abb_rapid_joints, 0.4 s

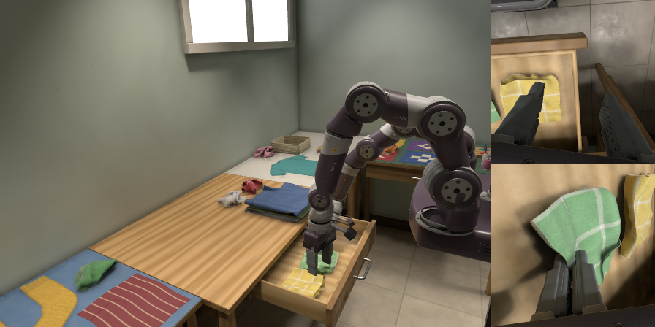R joints 2 69 50 40 69 49 -62, 460 -45 710, 0 71 -71, 0 71 71, 8. L joints 15 16 47 103 0 14 -30, 357 268 879, 1 0 -100, 25 97 0, 60. Torso joints 738. Base. Camera 66 1052 1485, 53 -79 -32, -84 -54 -7
T_ROB_R: MoveAbsJ [2.1,69.4,49.5,40.3,68.5,49.4,-62.1], vmax, fine, tool0;
T_ROB_R: g_MoveTo 8.3;
T_ROB_L: MoveAbsJ [15.1,16.0,46.7,102.5,0.4,14.4,-30.0], vmax, fine, tool0;
T_ROB_L: g_MoveTo 59.9;
Set_torso [737.8];
Set_base [0.0,0.0,0.0];

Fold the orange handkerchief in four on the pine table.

T_ROB_R: MoveAbsJ [0.9,69.7,49.6,40.0,69.6,48.9,-61.9], vmax, fine, tool0;
T_ROB_R: g_MoveTo 5.9;
Set_base [0.0,0.1,0.0];
